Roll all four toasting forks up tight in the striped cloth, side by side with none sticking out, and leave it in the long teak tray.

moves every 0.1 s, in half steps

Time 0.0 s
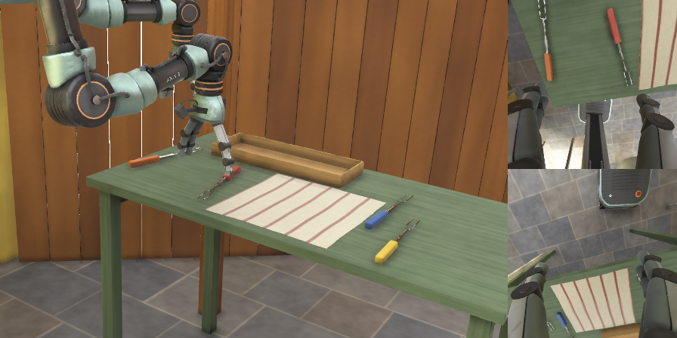C520 R482614583500600500430500571126t500425646i512574647m488574647e428570525 L458605682500600500570500429126t500575645i512426647m488426647e389539641

R497498499 L496498500
B501500503
B503499511
B506498522
L498498501 B509497534
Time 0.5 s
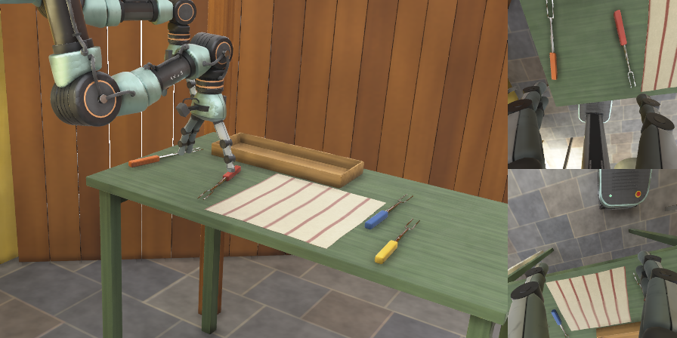C520 R482614589500600500426500568126t500425646i512574647m488574647e431570528 L453605687500600500574500432126t500575645i512426647m488426647e388539643

B511497544
B513496552
B516495561
B518495568
B519495573
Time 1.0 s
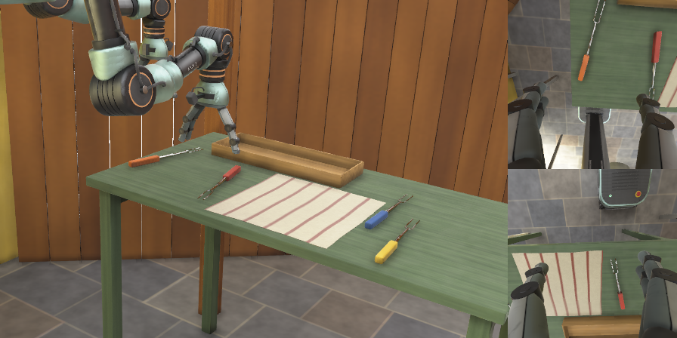C520 R481614620500600500414500550126t500425646i512574647m488574647e443570548 L432605709500600500587500450126t500575645i512426647m488426647e377539651

B520495577
B521494580
B521495580
B521495580
B520495576
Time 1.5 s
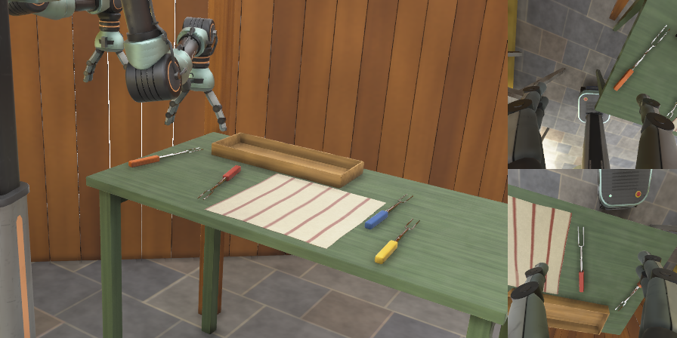C520 R470614656500600500403500525126t500425646i512574647m488574647e453570580 L398605729500600500597500475126t500575645i512426647m488426647e360539659

B519495571
B518495567
B516495560
B513496552
B510497541
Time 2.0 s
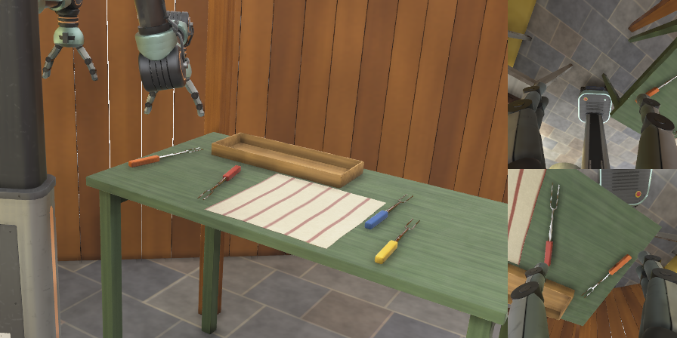C520 R451614687500600500400500500126t500425646i512574647m488574647e454570607 L363605740500600500600500500126t500575645i512426647m488426647e345539662

B508498531
B506498521
B502499509
hold
hold
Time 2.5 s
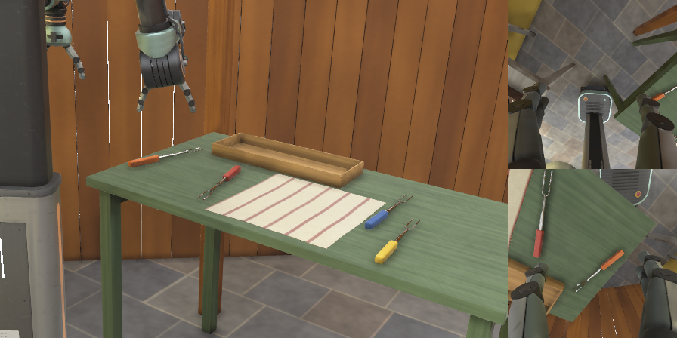C520 R446614692500600500400500495126t500425646i512574647m488574647e453570614 L356605740500600500600500505126t500575645i512426647m488426647e341539662

hold
hold
hold
R494504507500506500500t500502500i500498500m500498500
R491510510500512500500t500511500i500489500m500489500
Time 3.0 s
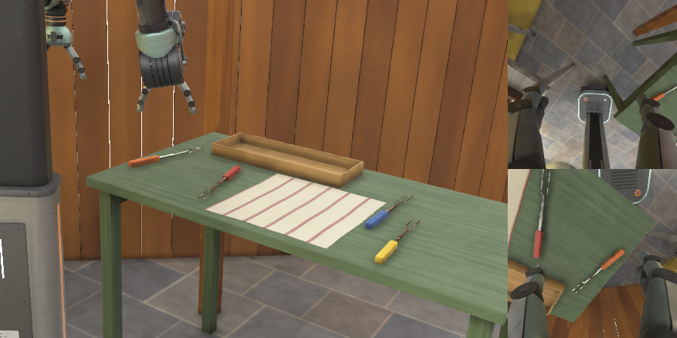C520 R446615693500600500400500498126t500427646i512572647m488572647e453570614 L356605740500600500600500505126t500575645i512426647m488426647e341539662

R489514515500518500500t500512500i500488500m500488500
R486516518500522500500t500510499i500489499m500489499
R483520524500526500500t500507499i500490499m500490499
R480522527502528499500t500506500i500489500m500489500
R480524527502528499500t500506500i500488500m500488500
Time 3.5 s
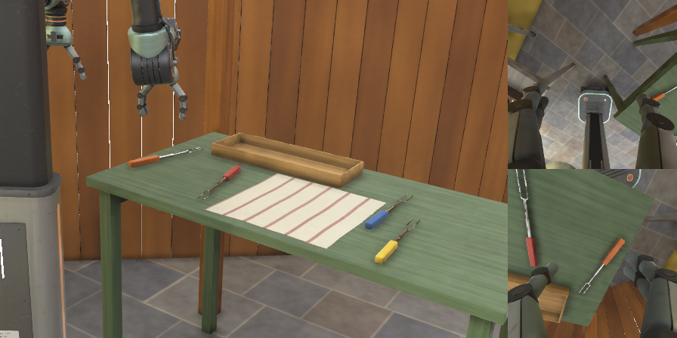C520 R442621699500600500402500520094t500442646i512553647m488553647e447570620 L356605740500600500600500505126t500575645i512426647m488426647e341539662

R480524527500528500500t500506500i500488500m500488500
R482524526500530500500t500508500i500488500m500488500
R481524529502530499500t500508500i500488500m500488500
R483524528502528499500t500509500i500488500m500488500
R480524527500530500500t500509500i500488500m500488500
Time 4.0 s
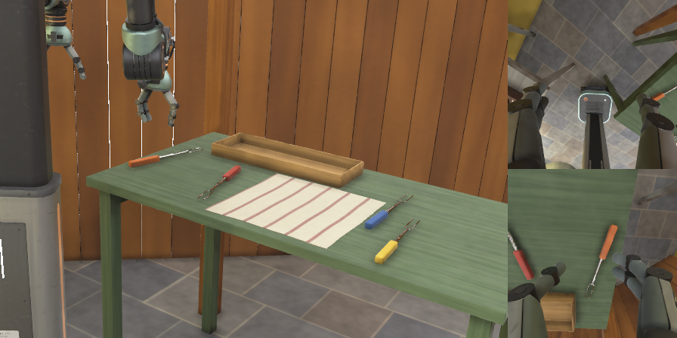C520 R437628707500600500411500546065t500453646i512535647m488535647e441569627 L356605740500600500600500505126t500575645i512426647m488426647e341539662

R482522526500530500500t500509500i500494500m500494500
R482524526502528499500t500509500i500495500m500495500
R482526526502528499500t500512500i500496500m500496500
R484526525500526500500t500512500
R486526520500520500500t500503499i500495499m500495499
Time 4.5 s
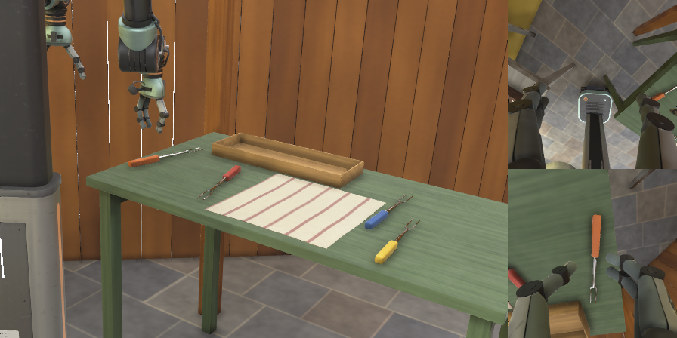C520 R432635715500600499426501567041t500469646i512527647m488527647e436567635 L356605740500600500600500505126t500575645i512426647m488426647e341539662

R490528513502514499500t500503500i500499500m500499500
R493526505502510499500t500504499i500497499m500497499
R498522501t500511498i500494499m500494499
R500516500t500501500i500499500m500499500
R499510498t500498501i500503501m500503501
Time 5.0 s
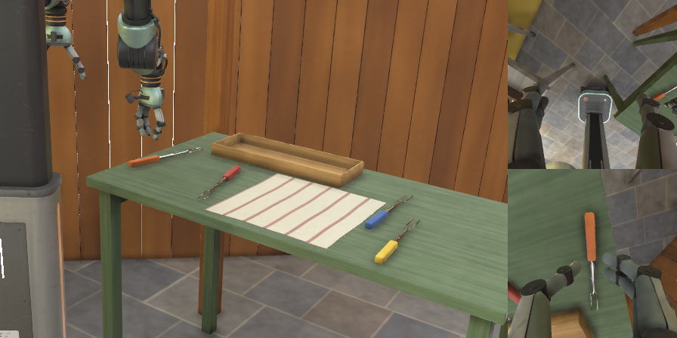C520 R431642717500600500430500572032t500475645i512523646m488523646e435565639 L356605740500600500600500505126t500575645i512426647m488426647e341539662

hold
hold
hold
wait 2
R500496496
hold
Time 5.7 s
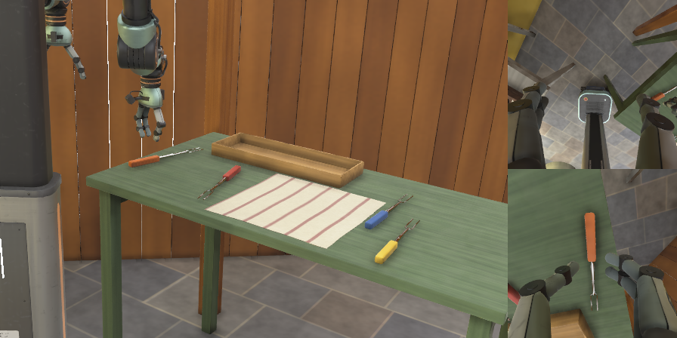C520 R431642716500600500430500572038t500472646i512527647m488527647e435565638 L356605740500600500600500505126t500575645i512426647m488426647e341539662

R499496496
hold
hold
R502528499
R504558500
R506568500
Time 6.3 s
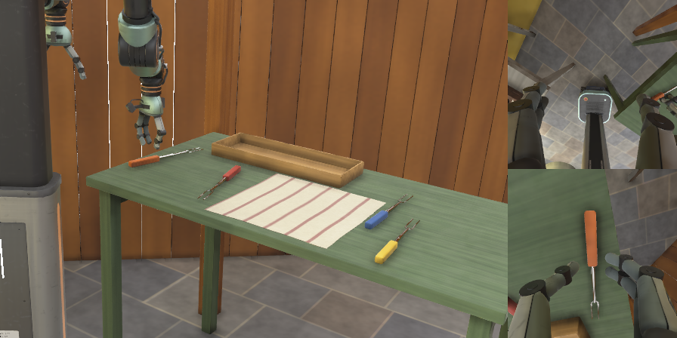C520 R432648716500600500430501572038t500472646i512527647m488527647e435564641 L356605740500600500600500505126t500575645i512426647m488426647e341539662

R504566500501502502500
R502554499
R501540497
R499520496
hold
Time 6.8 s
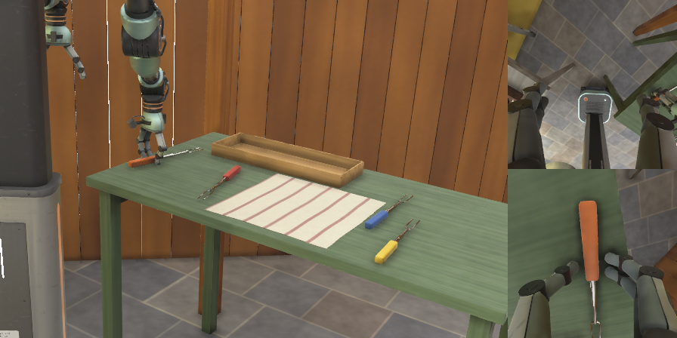C520 R432661717500600500431500572038t500472645i512526646m488526646e436560649 L356605740500600500600500505126t500575645i512426647m488426647e341539662

hold
hold
R500500494t500504500i500496500m500497500
R500496494t500505500m500496500
R500494494i500495500m500495500
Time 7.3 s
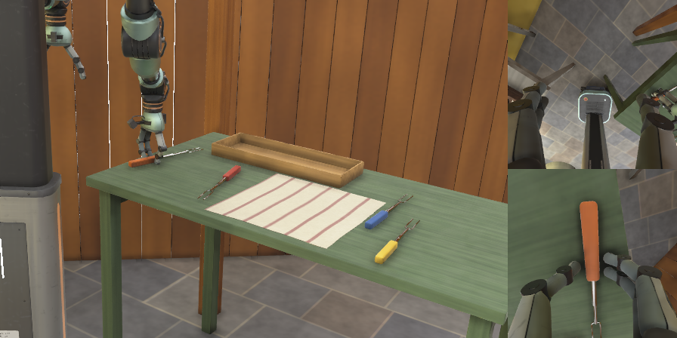C520 R432661717500600500431500572032t500475645i512523646m488524646e436560649 L356605740500600500600500505126t500575645i512426647m488426647e341539662

Rt500505500i500495500m500495500
Rt500505500i500495500m500496500
R499496496t500505500i500495500m500495500
Rt500505500i500495500m500496500
Rt500505500i500495500m500496500
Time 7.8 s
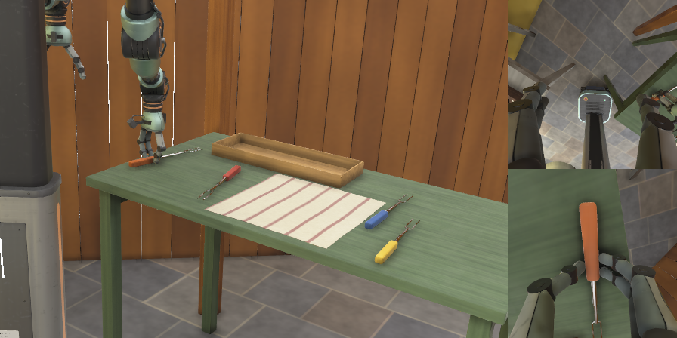C520 R432660717500600500431500572018t500482646i512517647m488517646e436561648 L356605740500600500600500505126t500575645i512426647m488426647e341539662

Rt500505500i500495500m500495500
R499492498t500501500i500499500m500499500
R499468498t500509496i500493497m500494497
R501436497t500518491i500486494m500487494
R507412491500502500500t500523488i500482492m500483492
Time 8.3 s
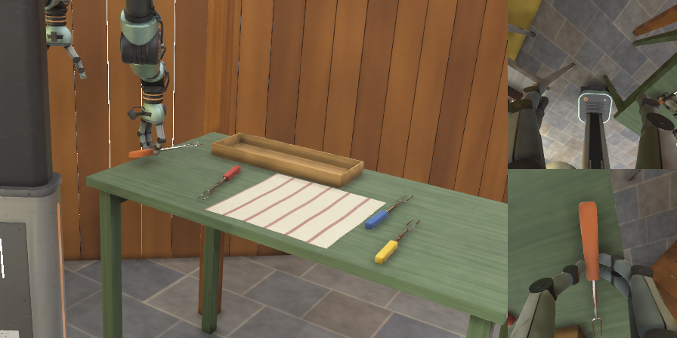C520 R433652717500600500431500572015t500484645i512515646m488516646e436563643 L356605740500600500600500505126t500575645i512426647m488426647e341539662

R517406478500508500500m500483493
R541426456499520498500
R567452435499530498500i500482492
R583476421500536500500t500521490
R590490416500538500500
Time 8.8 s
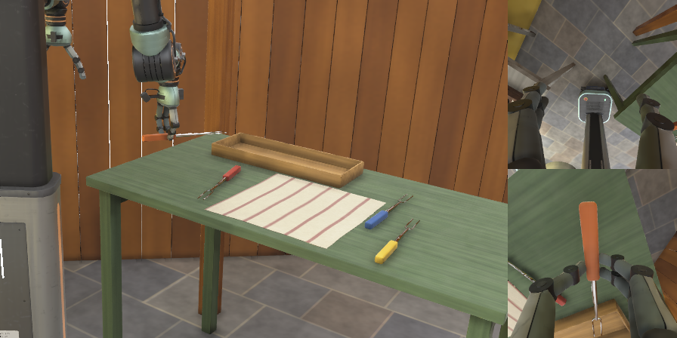C520 R448637702500600500450500586014t500484645i512515646m488516646e447569625 L356605740500600500600500505126t500575645i512426647m488426647e341539662

R593498413500540500500
R592498411500542500500
R590498412500542500500
R589496414500540500500
R589496414500538500500
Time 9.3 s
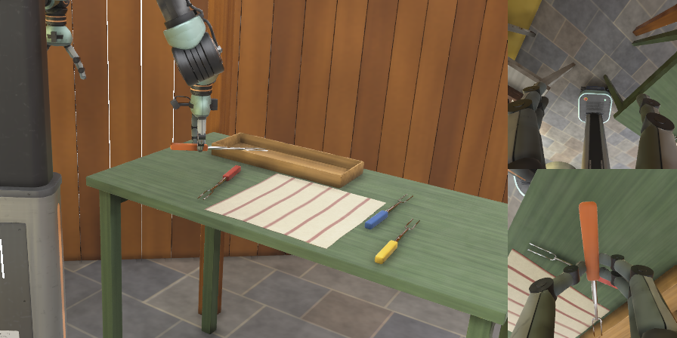C520 R473637680500600501485500599014t500484645i512515646m488516646e474563603 L356605740500600500600500505126t500575645i512426647m488426647e341539662

R590496412498540501500
R590496412500542500500
R587496415500540500500 L499498496
R588496412500540500500
R589496414500540500500
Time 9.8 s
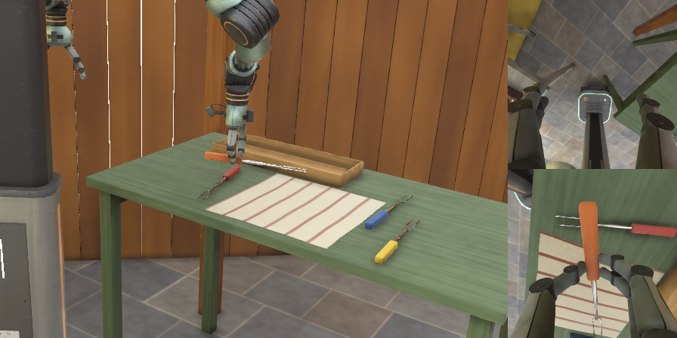C520 R496637659500600500519500598014t500484645i512515646m488516646e501538590 L356605740500600500600500505126t500575645i512426647m488426647e341539662

R587496415500540500500
R587498415500538500500
R585504420500536500500
R574514431499532498500
R547528454499522498500
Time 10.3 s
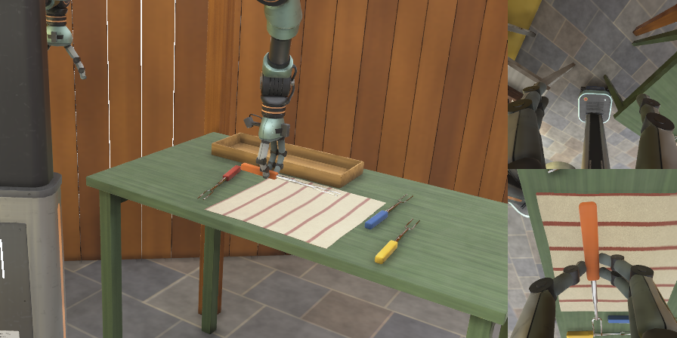C520 R519639638500600500551500586014t500484645i512515646m488516646e513516592 L356605740500600500600500505126t500575645i512426647m488426647e340539662

R517536478
R500524494
hold
hold
hold
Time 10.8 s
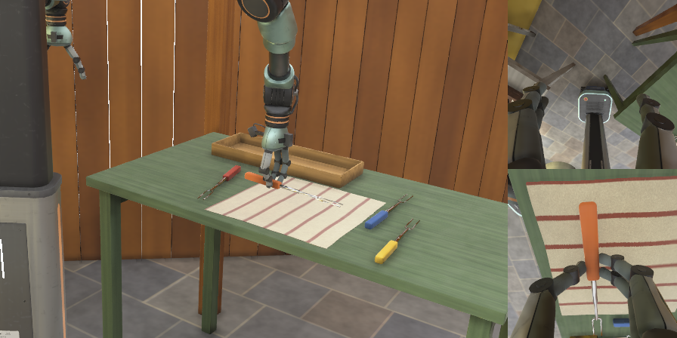C520 R522644636500600500554500584014t500484645i512515646m488516646e509523588 L356605740500600500600500505126t500575645i512426647m488426647e340539662

hold
hold
R497522497500502500500
R497546497
R495554498
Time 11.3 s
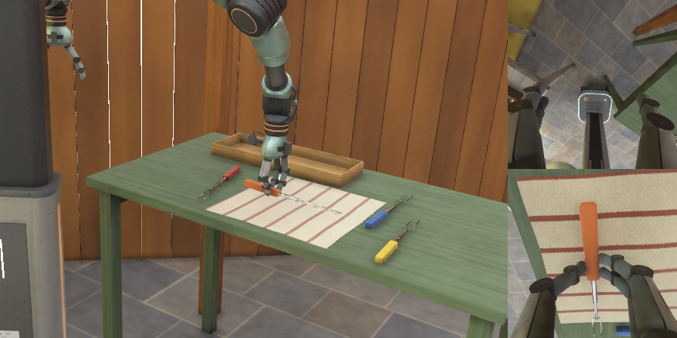C520 R522651636500600500555501583014t500484645i512515646m488516646e504531586 L356605740500600500600500505126t500575645i512426647m488426647e340539662

R497548497
R497542497
R497532499
R497516499
hold
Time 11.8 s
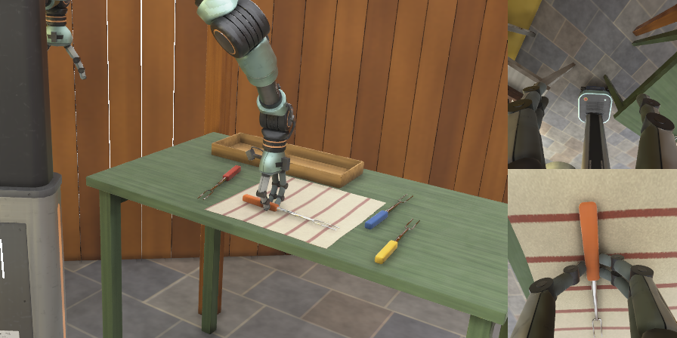C520 R521660635500600499555501583014t500484645i512515646m488516646e496543588 L356605740500600500600500505126t500575645i512426647m488426647e340539662

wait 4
R498496501
hold
hold
hold
Rt500511496i500490496m500491497
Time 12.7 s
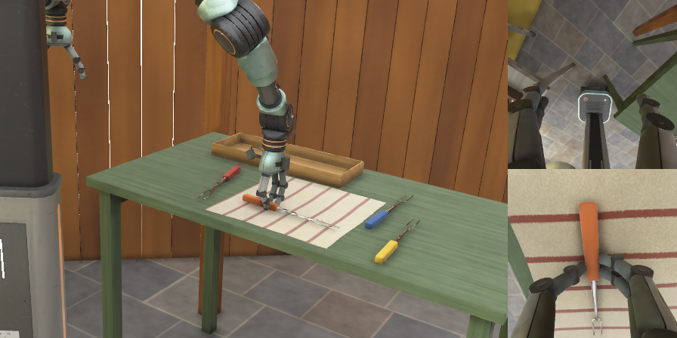C520 R521660636500600500555500583014t500484645i512515646m488516646e496543588 L356605740500600500600500505126t500575645i512426647m488426647e341539662

Rt500499500i500499500m500499500
Rt500499500i500501500m500501500
Rt500498500i500503500m500503500
Ri500503500m500503500
hold
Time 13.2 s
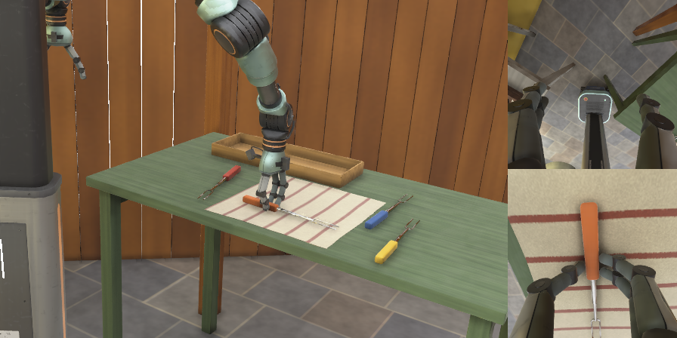C520 R521660636500600500555500583020t500481645i512518647m488518646e496543588 L356605740500600500600500505126t500575645i512426647m488426647e340539662

Rm500501500
Rt500499500i500501500
R499480498t500498500i500501500
R499450498502502499500i500501500m500501500
R491428514502512499500i500501500
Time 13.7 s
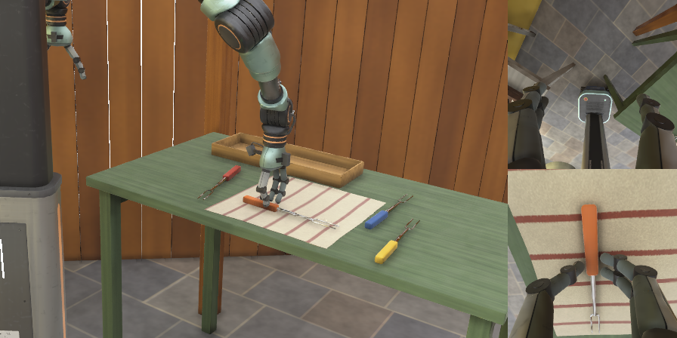C520 R521655636500600500556500583023t500480645i512520647m488519646e500538586 L356605740500600500600500505126t500575645i512426647m488426647e340539662

R475420540500530500500t500499500
R459432565499548503500
R448458587499564503500
R442474600500574500500
R441480602500576500500
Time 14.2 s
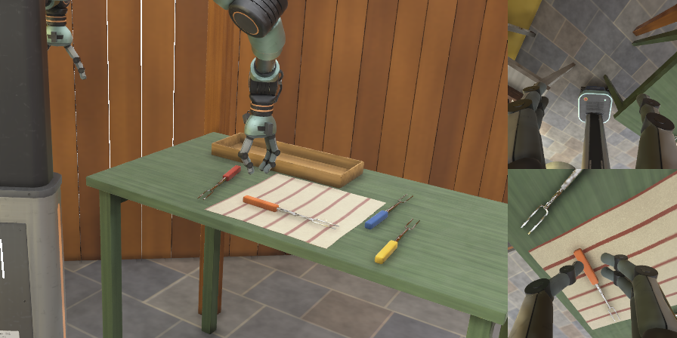C520 R511641655500600500587500549025t500479645i512520647m488520646e504534592 L356605740500600500600500505126t500575645i512426647m488426647e340539662

R442480600500574500500
R443480601500576500500
R444482599502574499500
R443486601502574499500
R454502580500560500500
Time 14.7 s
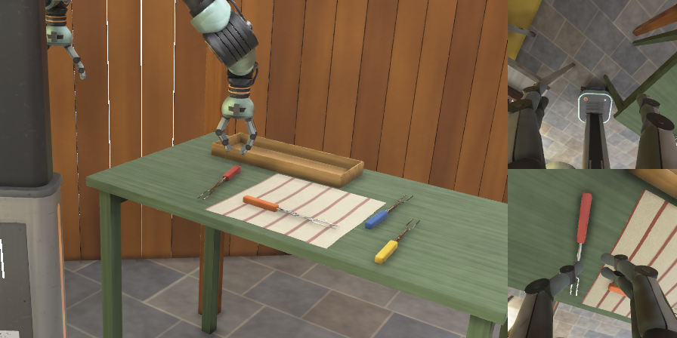C520 R495637682500600500598500482025t500479645i512520647m488520646e489553606 L356605740500600500600500505126t500575645i512426647m488426647e341539662

R472524545500534500500
R489530515499514498500
R496516500
R499502496502500499500
hold
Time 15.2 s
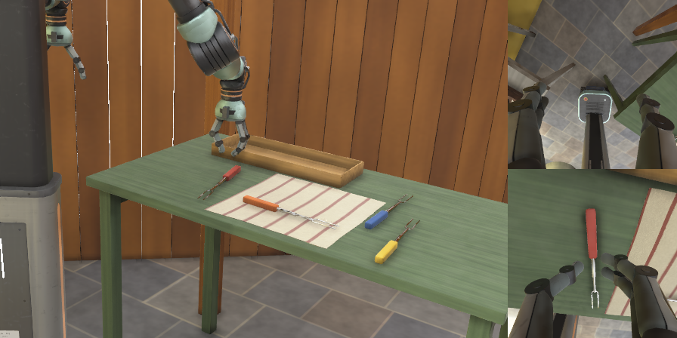C520 R492642688500600500594500467025t500479645i512520647m488520646e482558613 L356605740500600500600500505126t500575645i512426647m488426647e341539662

hold
R497524499t500493500i500507500m500507500
R497552499
R497564499
R499564498
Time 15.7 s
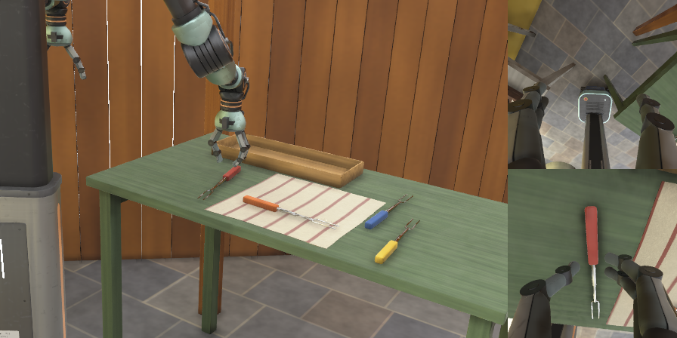C520 R492651688500600500594500467037t500472645i512526647m488526646e477561616 L356605740500600500600500505126t500575645i512426647m488426647e341539662

R497554499500502500500
R497536499
R499518498
hold
hold
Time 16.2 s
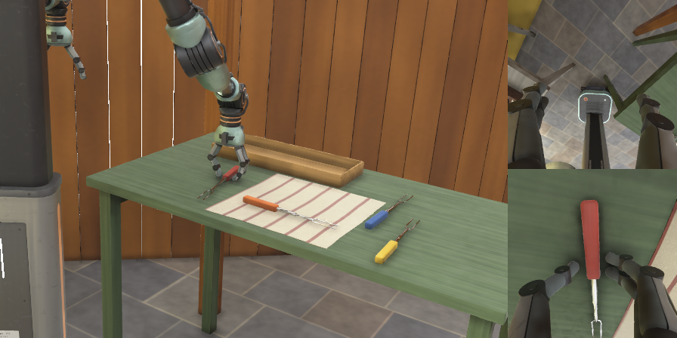C520 R492660688500600499594500466038t500472645i512527647m488527646e473562622 L356605740500600500600500505126t500575645i512426647m488426647e341539662

hold
Rt500505500i500495500m500495500
hold
Rt500505500i500494500
Rt500505500i500494500m500495500
Rt500505500i500494500m500495500
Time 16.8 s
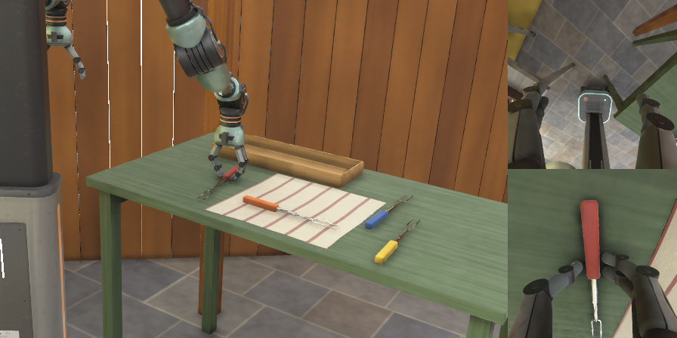C520 R492660688500600500594500466027t500478645i512521647m488522646e473562622 L356605740500600500600500505126t500575645i512426647m488426647e341539662

Rt500505500i500494500
Rt500505500i500494500m500495500
Rt500505500i500494500m500495500
Rt500499500i500499499
Rt500505498i500495498m500497499
Rt500514494i500489495m500491496
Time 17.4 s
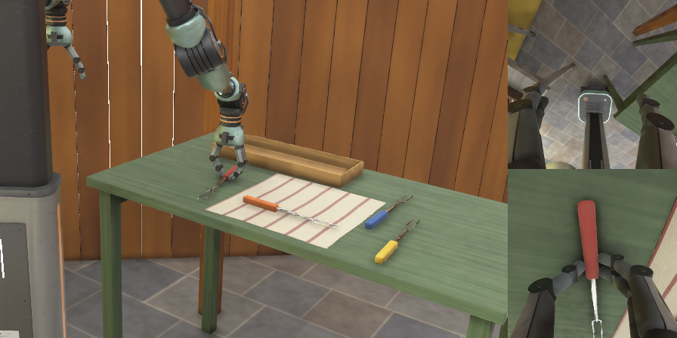C520 R492660688500600500594500466018t500481646i512516647m488516647e473562622 L356605740500600500600500505126t500575645i512426647m488426647e341539662

Rt500523490i500483493m500485494
R497482499t500524489i500482492m500484493
R497454499i500481492
R495428498502496499500t500522489m500483493
R489410500502492499500
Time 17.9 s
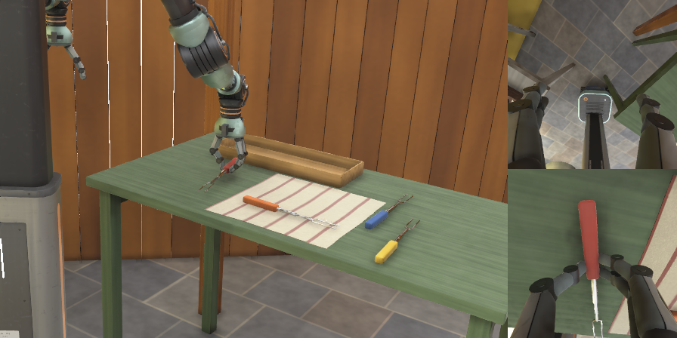C520 R491652689500600500594500467014t500484645i512515646m488516646e476561617 L356605740500600500600500505126t500575645i512426647m488426647e341539662

R470414505500480500500
R445434513498462501500
R425458518498450501500
R418478521500444500500
R418492521500444500500
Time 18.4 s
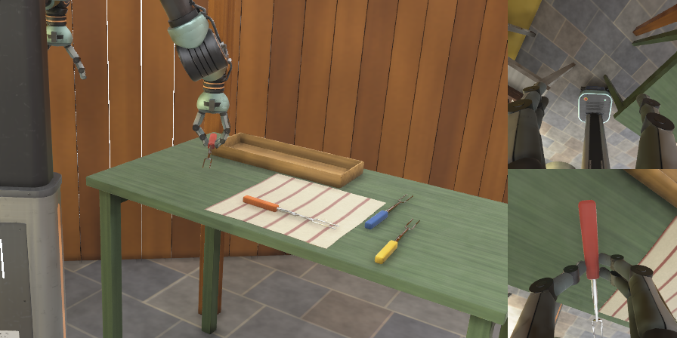C520 R477637692500600500600500502014t500484645i512515646m488516646e474563614 L356605740500600500600500505126t500575645i512426647m488426647e341539662

R420496520500446500500
R419496518500444500500
R419496518500444500500
R417496519500444500500
R417496519500444500500
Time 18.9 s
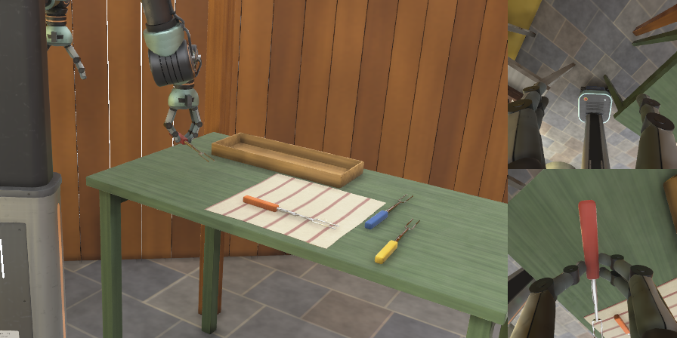C520 R457637697500600500588500547014t500484645i512515646m488516646e456569618 L356605740500600500600500505126t500575645i512426647m488426647e341539662

R418496521500444500500
R420494520500444500500
R433500515500454500500
R454512509500468500500
R475514503501482502500
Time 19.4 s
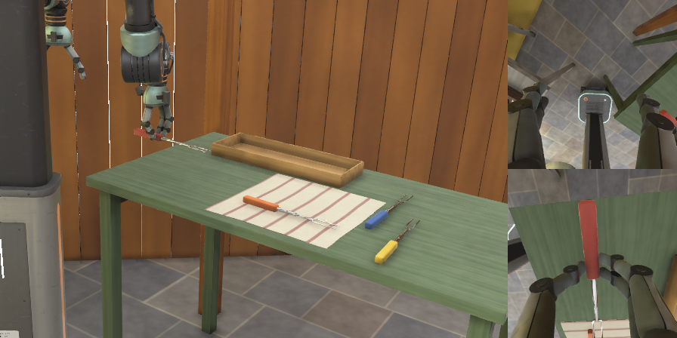C520 R437638702500600500555500583014t500484645i512515646m488516646e440570623 L356605740500600500600500505126t500575645i512426647m488426647e341539662

hold
hold
hold
hold
hold
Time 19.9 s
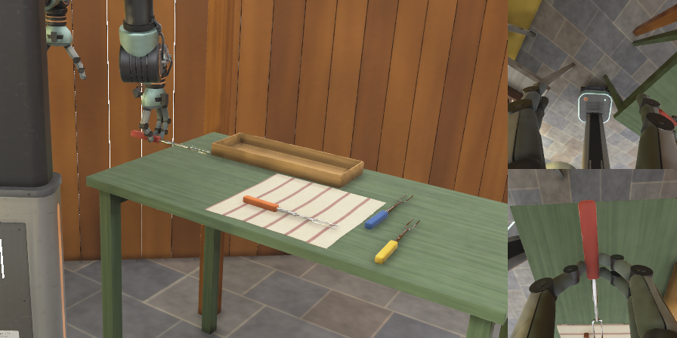C520 R436639702499600500553500585014t500484645i512515646m488516646e439570623 L356605740500600500600500505126t500575645i512426647m488426647e341539662

hold
B497496500
B492489500
B486480499
B481472499
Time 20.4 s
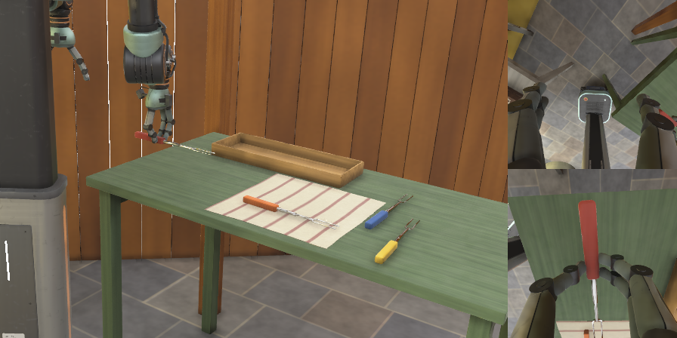C520 R441639699500600500553500585014t500484645i512515646m488516646e444570620 L361605737500600499600500505126t500575645i512426647m488426647e345540659

B476465499
B472459499
B468454498
B466450498
B464447498
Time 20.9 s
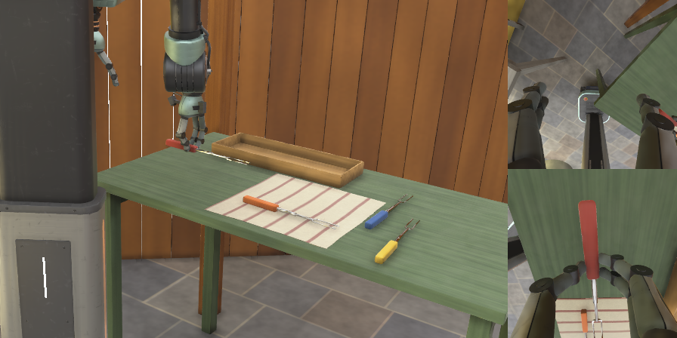C520 R467639683500600500554500584014t500484645i512515646m488516646e467570605 L388605721500600500600500504126t500575645i512426647m488426647e369540645

B462443498
B460442498
B461443498
B462445498
B464448499
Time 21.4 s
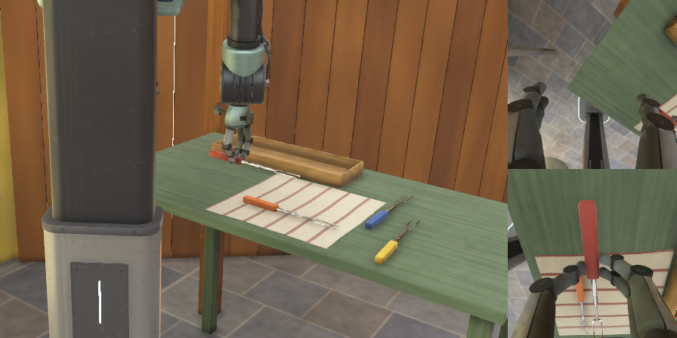C520 R500639662499600500554500584014t500484645i512515646m488516646e499570585 L421605701500600500600500504126t500575645i512426647m488426647e401539626

B466451499
B470456499
R496498500499500498500 B475462498
B479468499
B483475499
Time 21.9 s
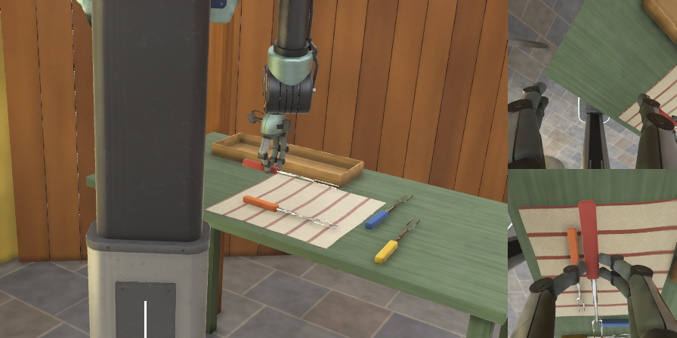C520 R522639649500600500555500584014t500484645i512515646m488516646e522570571 L443605688499600500600501503126t500575645i512426647m488426647e424539611

B488483499
R496496500 B494491499
hold
hold
hold
